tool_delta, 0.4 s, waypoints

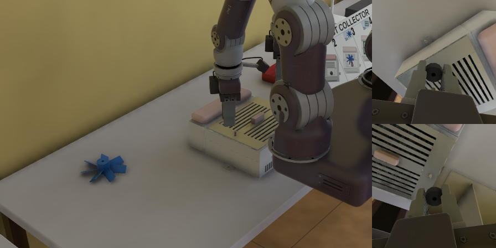R 224 751 1497, -2 100 0, 12 0 99, 25. L 75 787 1351, 0 100 1, -5 -1 100, 26. Base. Camera 924, -2 51 86, 100 4 0

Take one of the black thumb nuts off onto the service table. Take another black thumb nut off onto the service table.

R503586484500499454475 L578507557501501439474 B500500500
